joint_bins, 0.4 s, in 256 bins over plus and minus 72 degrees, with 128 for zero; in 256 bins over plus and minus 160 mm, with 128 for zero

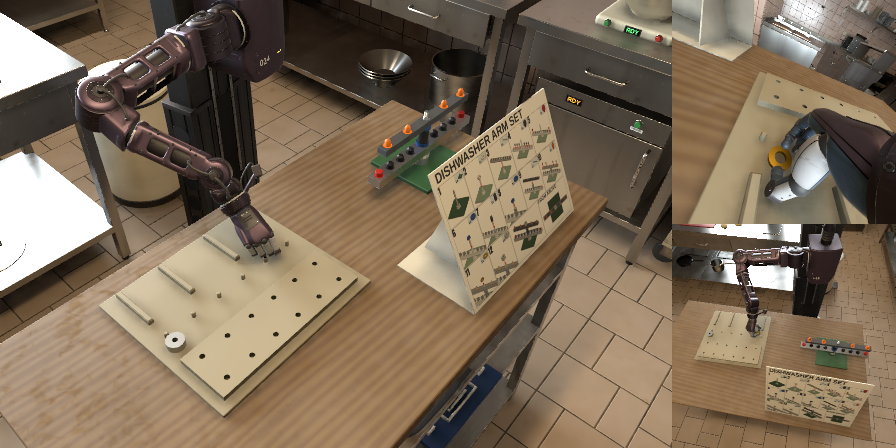R joints 98 99 -126 116 39 -31 80, 397 -409 7, 18 26 -95, 88 -47 4, 17, tips 13 14 90, 15 51 92, 5 36 62, -8 34 56, -18 33 50. Torso joints 674. Base. Camera 957 -1120 913, -36 64 -68, 86 51 1

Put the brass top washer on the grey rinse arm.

127 131 134 131 136 124 121 2 128 133 127 128 126 127 128 128 124 128 128 125 128 128 125 128 128 128 128
